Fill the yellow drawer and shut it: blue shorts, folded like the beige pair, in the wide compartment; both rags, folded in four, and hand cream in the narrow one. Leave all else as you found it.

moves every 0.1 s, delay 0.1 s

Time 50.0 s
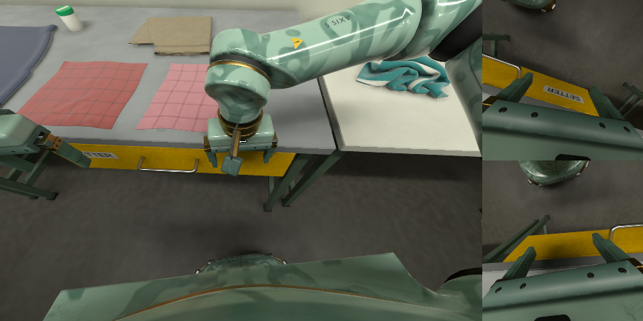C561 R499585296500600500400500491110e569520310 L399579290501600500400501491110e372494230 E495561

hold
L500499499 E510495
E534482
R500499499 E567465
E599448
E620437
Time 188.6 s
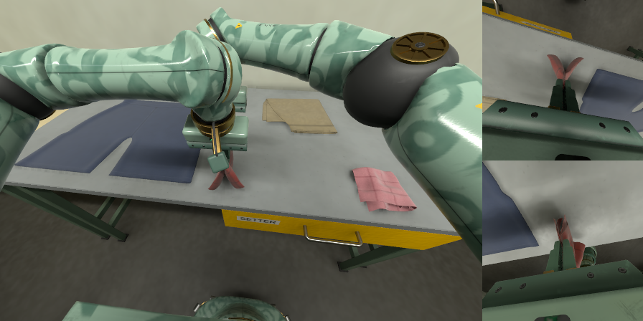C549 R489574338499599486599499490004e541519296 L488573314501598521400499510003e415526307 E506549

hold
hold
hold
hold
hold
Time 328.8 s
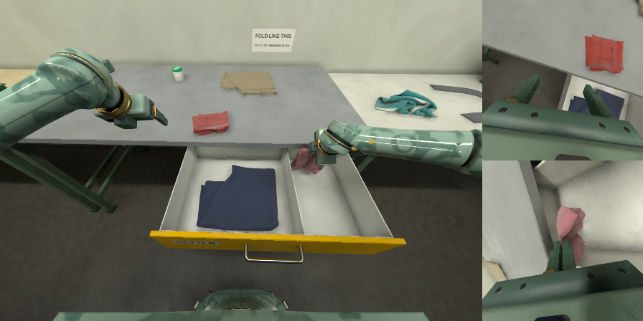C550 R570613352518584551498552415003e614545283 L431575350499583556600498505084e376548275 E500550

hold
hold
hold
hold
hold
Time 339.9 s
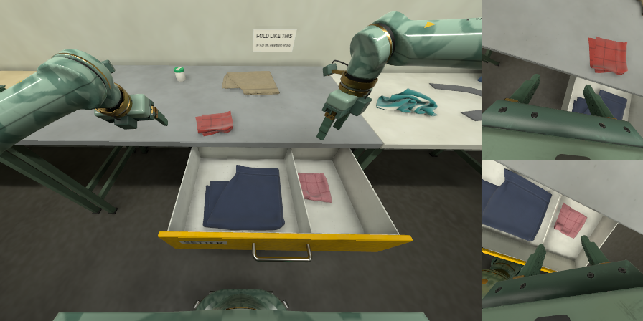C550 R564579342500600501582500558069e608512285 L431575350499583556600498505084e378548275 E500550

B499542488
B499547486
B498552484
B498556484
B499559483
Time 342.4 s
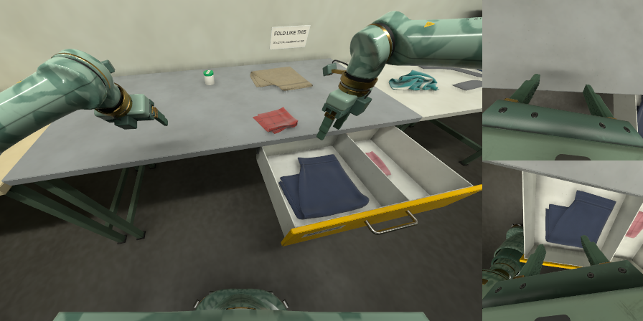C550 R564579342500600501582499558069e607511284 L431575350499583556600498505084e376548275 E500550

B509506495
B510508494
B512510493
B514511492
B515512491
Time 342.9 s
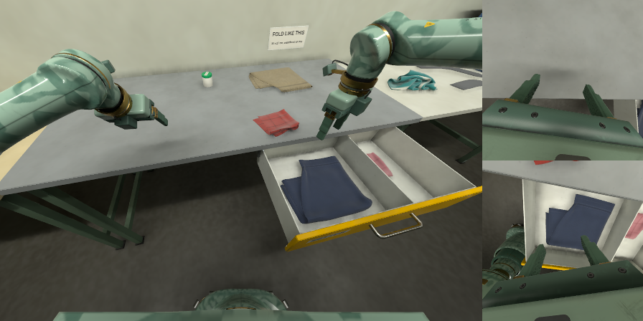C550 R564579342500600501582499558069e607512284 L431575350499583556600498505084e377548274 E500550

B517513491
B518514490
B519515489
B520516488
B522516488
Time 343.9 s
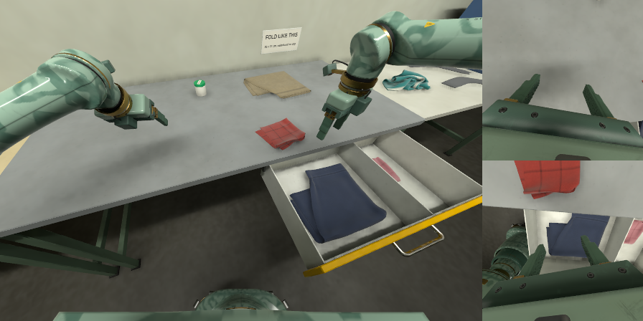C550 R564579342500600501582499558069e607512284 L431575350499583556600498505084e377548273 E500550

B525519486
B525519486
B525519486
B524519486
B524519486
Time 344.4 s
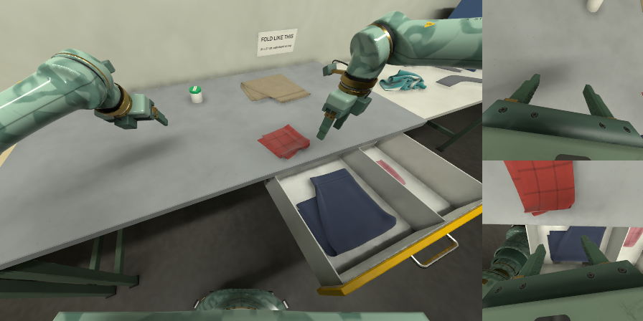C550 R564579342500600501582499558069e607511284 L431575350499583556600498505084e377548273 E500550

B524519487
B523518487
B522517487
B521516488
B520516489
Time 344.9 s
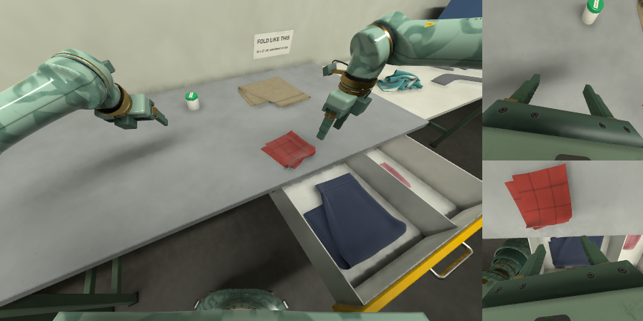C550 R564579342500600501582499558069e607512284 L431575350499583556600498505084e377548273 E500550

B519515489
B518514490
B517513491
B515512491
B513510492
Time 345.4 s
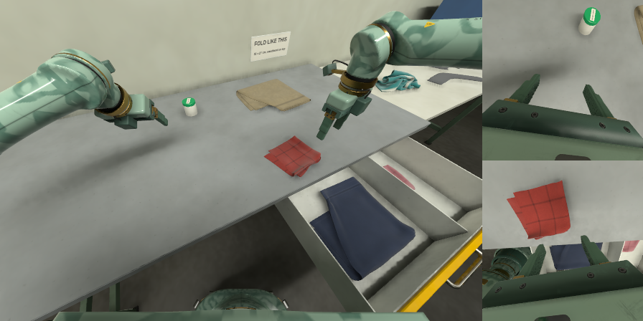C550 R564579342500600501582499558069e607511284 L431575350499583556600498505084e377548274 E500550

B512509493
B510508494
B508507495
B507505497
B505504498
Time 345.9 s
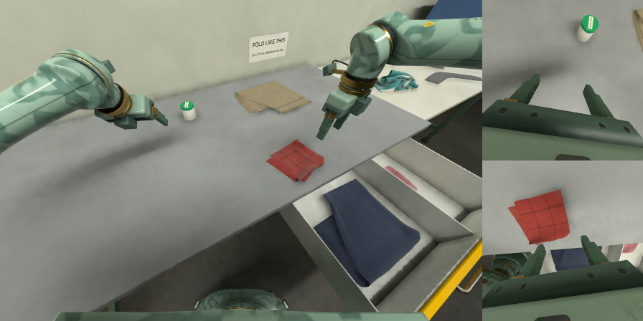C550 R564579342500600501582499558069e607511284 L431575350499583556600498505084e377548274 E500550

hold
B501501499
hold
hold
hold
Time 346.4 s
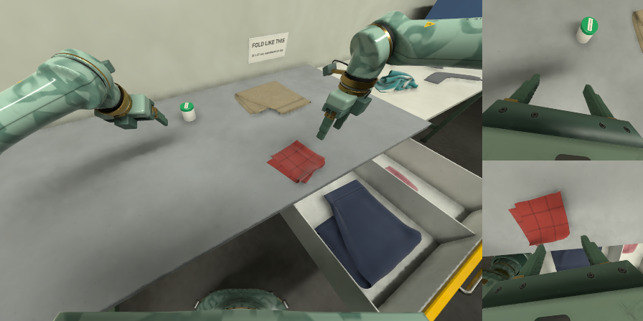C550 R564579342500600501582499558069e607511284 L431575350499583556600498505084e376548275 E500550

hold
R499504501 L504501513
R498509503 L508504527500501500500
R498512505499500501500 L510506532
R498511504499500501503 L509505531501501501500
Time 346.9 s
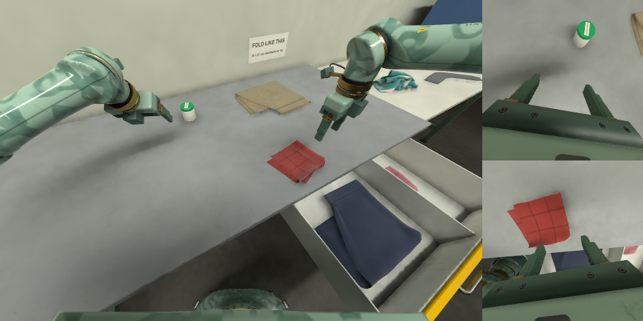C550 R563581343500600500582500558069e606512285 L433576357499583556600498504084e380549279 E500550

R498510504 L509504531
R498510504500499501500 L509504531501501501503
R499511504 L509505531501502500500
R499511504500500501500 L509505531502502500500
R498511503 L509504531502501501500
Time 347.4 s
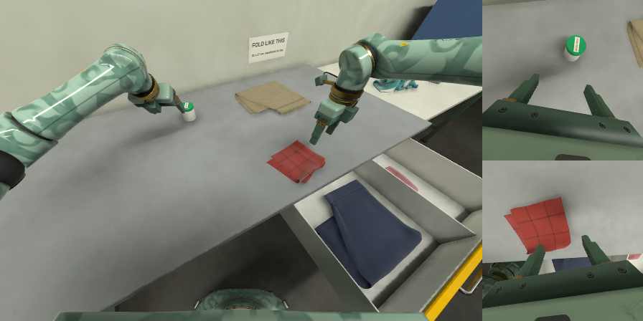C550 R563588345498600499581502558072e605516288 L438579375500582557600499502087e391552289 E500550

R498510503499500501500 L510504531501501501500
R498510504 L510505531
R498512504 L509506530501501500500
R499520502 L505514525
R500527500 L502522518
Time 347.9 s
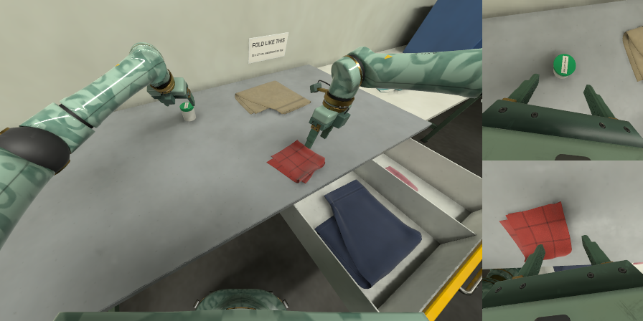C550 R562595347497600498581503558072e603520290 L443582392500582557600500500087e406552298 E500550

R500524500 L500521512
R500515500 L499514507
R500510499 L500509505
R500509499 L500507505501500501500
R500505499 L500505503
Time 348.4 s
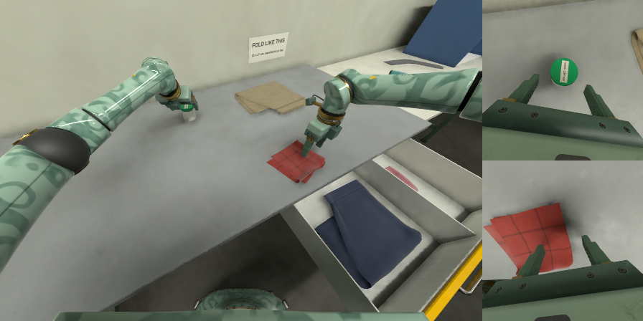C550 R562605347497600498581503558072e602526292 L443590398500582558600500500087e413554300 E500550

hold
hold
hold
R500500500 L500506505500500500497
L500512510500500499494
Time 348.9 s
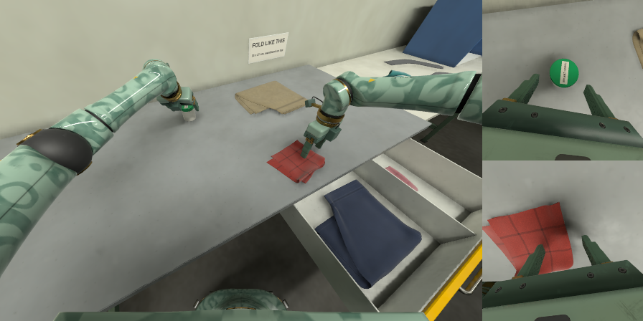C550 R562606347497600498581503558072e602527292 L443592399500581558600500500087e414555300 E500550

L501515512
L501514511500500500497
L500513510
L500511508501500500496
L500511507
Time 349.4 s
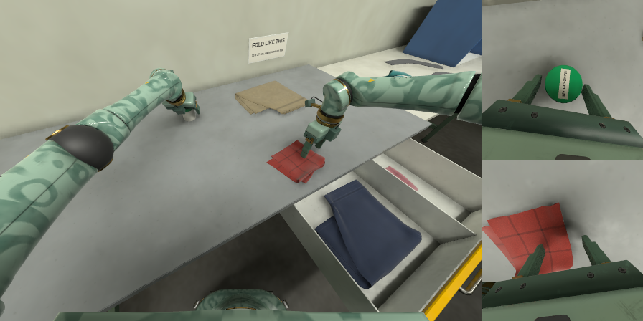C550 R562606347497600498581503558072e602527292 L443599405501582558600500500074e423555303 E500550

L500510507500500500500
L500506504
hold
hold
hold
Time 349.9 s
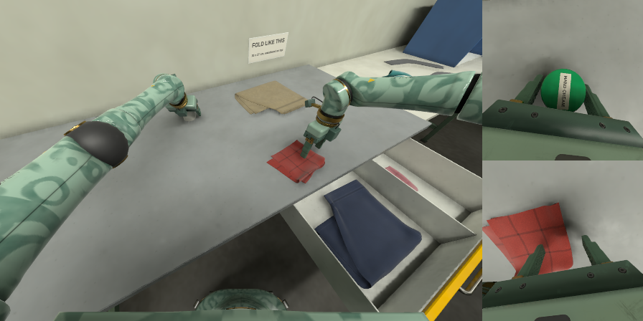C550 R562606347497600498581503558072e602527292 L443603408501581558600499500074e431554304 E500550

L500499500500500500493
hold
L501499499500500500493
hold
L500499500500500500493
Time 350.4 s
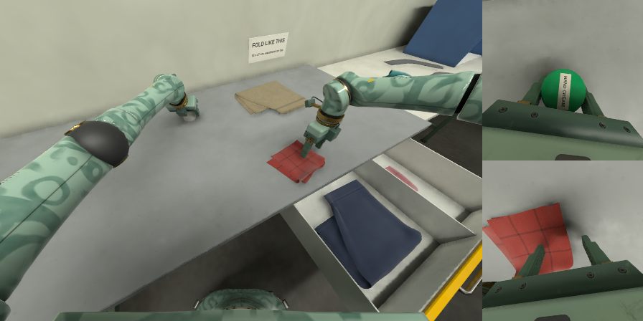C550 R562606347497600498581503558072e602527292 L443603408501582558600499500060e431553304 E500550

hold
L500499499500500500493
hold
hold
L500499500500500500504
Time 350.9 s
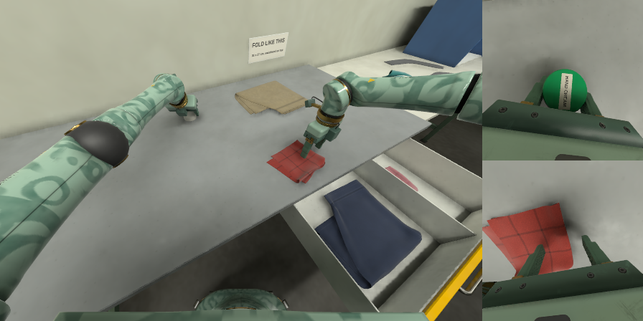C550 R562606347497600498581503558072e602527292 L443603408501582558600500500055e431553304 E500550

hold
hold
hold
L500499499
hold
hold
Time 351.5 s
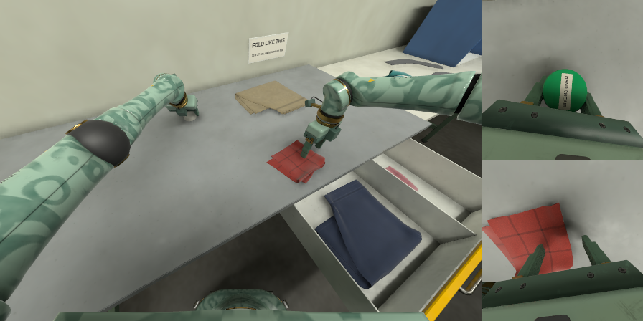C550 R562606347497600498581503558072e602527292 L443603408500582558600500500055e432553304 E500550

hold
R500500499
R500501499
R500501499
R500501500
R500502500
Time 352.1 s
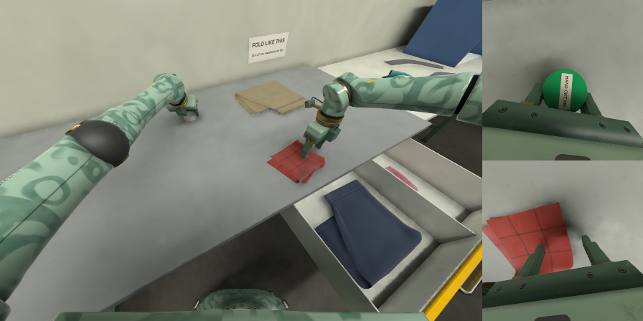C550 R562606347497600498581503558072e602527292 L443603408500582558600500500055e432553304 E500550

hold
R500501499
R500501499
R500502499
hold
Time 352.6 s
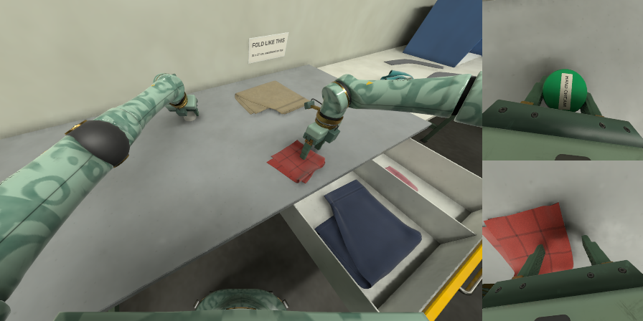C550 R562608347497600498581503558072e602528293 L443603408500582558600500500055e432553304 E500550

R500501500
R500501500
hold
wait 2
R499500499
R500501499
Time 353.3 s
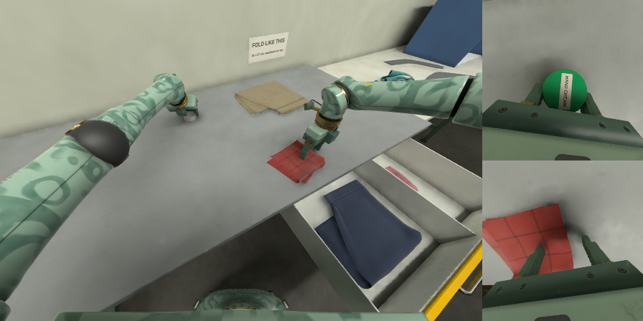C550 R562608347497600498581503558072e602528293 L443603408500582558600500500055e432553304 E500550

R500502499
hold
R500501499
R500502499
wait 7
R499501499500500500490
R498501498
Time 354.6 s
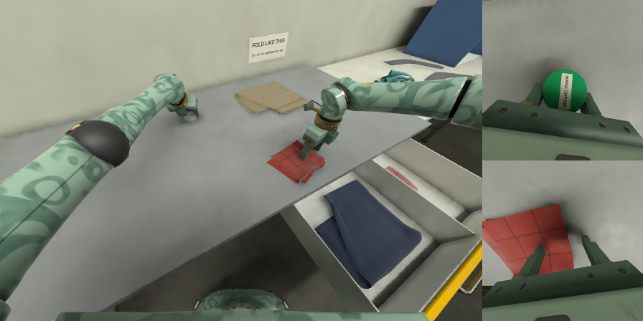C550 R561609347497600498581504558072e602529293 L443603408500582558600500500055e432553304 E500550

R497501496500500499487
R496501496
R496501496500500500490
R496501496
R496502496500500500490
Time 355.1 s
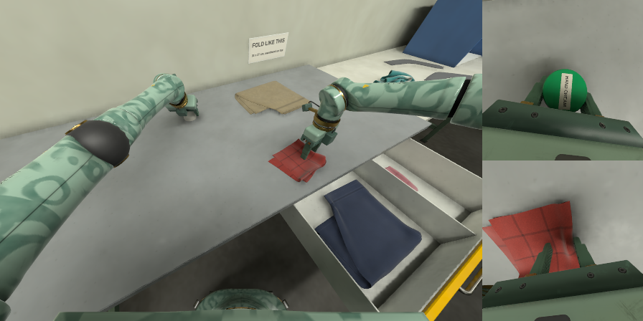C550 R560609346497600498581504558042e602528293 L443603408501582558600500500055e432553304 E500550

R495501496
R496501496500500499490
R496501496
R496502496500500500490
R495502496
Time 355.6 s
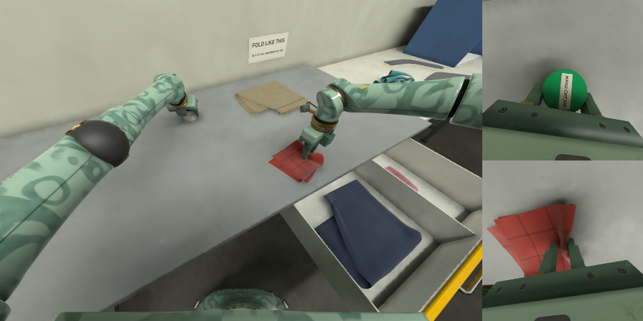C550 R558609345497600498581503558022e601528293 L443603408500582558600500500055e432553304 E500550

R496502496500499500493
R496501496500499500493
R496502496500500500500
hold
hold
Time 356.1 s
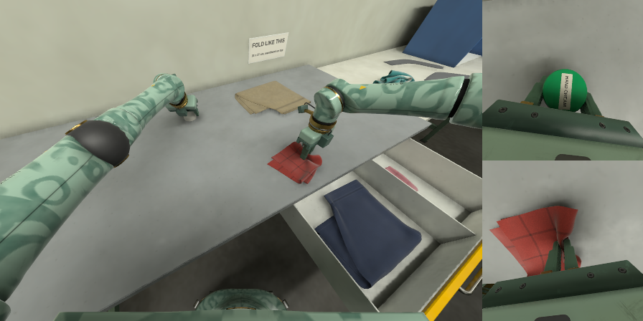C550 R555608343497600498581503559008e601528293 L443603408500582558600500500055e432553304 E500550

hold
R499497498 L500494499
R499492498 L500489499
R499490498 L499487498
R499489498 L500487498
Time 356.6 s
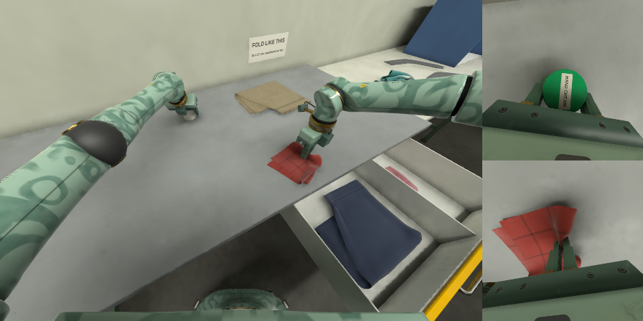C550 R555607343497600498581503559005e601527293 L443601408500582558600500500055e430553304 E500550

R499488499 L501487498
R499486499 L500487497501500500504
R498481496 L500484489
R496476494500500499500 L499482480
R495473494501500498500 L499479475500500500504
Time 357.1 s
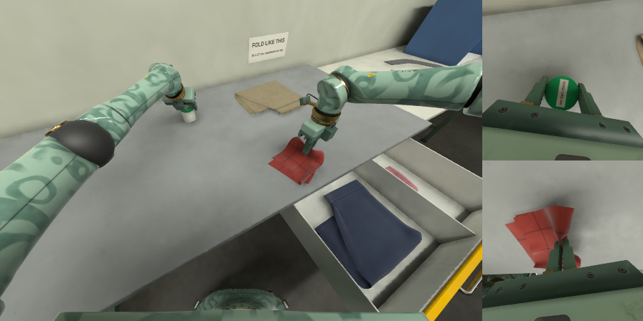C550 R554600342497600498581504559004e602523291 L443594405500581559600500500055e422553303 E500550

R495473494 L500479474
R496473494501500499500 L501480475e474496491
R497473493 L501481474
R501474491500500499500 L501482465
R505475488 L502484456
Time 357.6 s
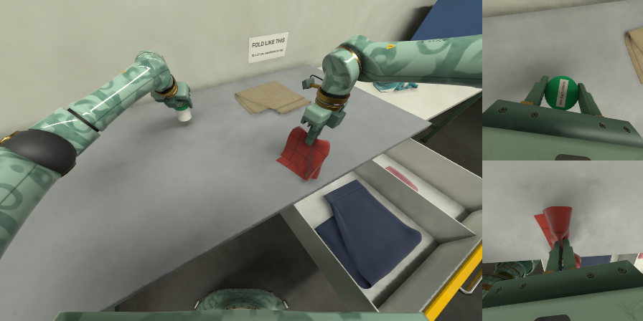C550 R552585339499600500581501559004e602515289 L443584391500581559600500500055e406554297 E500550

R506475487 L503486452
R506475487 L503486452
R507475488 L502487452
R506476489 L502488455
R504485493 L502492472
